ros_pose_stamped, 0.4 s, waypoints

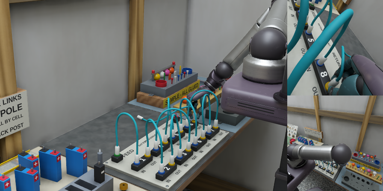R 380 -186 61, 0 9 -100, 74 67 6, 4, tips 14 32 124, 16 59 125, 7 44 68, -10 41 61, -21 39 56. Base. Camera -260 1218 714, 51 -79 -35, -83 -55 3
pose: {position: {x: 0.3805, y: -0.1864, z: 0.0614}, orientation: {x: -0.406, y: -0.913, z: -0.042, w: 0.019}}
gripper: {position: 0.0040}
thumb: {thumb_x: 0.0139, thumb_y: 0.0324, thumb_z: 0.1242}
index: {index_x: 0.0157, index_y: 0.0592, index_z: 0.1250}
middle: {middle_x: 0.0066, middle_y: 0.0437, middle_z: 0.0680}
ring: {ring_x: -0.0100, ring_y: 0.0409, ring_z: 0.0611}
little: {little_x: -0.0214, little_y: 0.0393, little_z: 0.0556}
base: {forward: 0.0000, left: 0.0000, turn_left: 0.000}

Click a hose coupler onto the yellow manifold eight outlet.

pose: {position: {x: 0.3811, y: -0.1826, z: 0.0698}, orientation: {x: -0.405, y: -0.911, z: -0.057, w: 0.051}}
gripper: {position: 0.0105}
thumb: {thumb_x: 0.0151, thumb_y: 0.0293, thumb_z: 0.1238}
index: {index_x: 0.0143, index_y: 0.0638, index_z: 0.1252}
middle: {middle_x: 0.0058, middle_y: 0.0438, middle_z: 0.0734}
ring: {ring_x: -0.0100, ring_y: 0.0397, ring_z: 0.0658}
little: {little_x: -0.0214, little_y: 0.0391, little_z: 0.0599}
base: {forward: 0.0000, left: -0.0001, turn_left: 0.000}
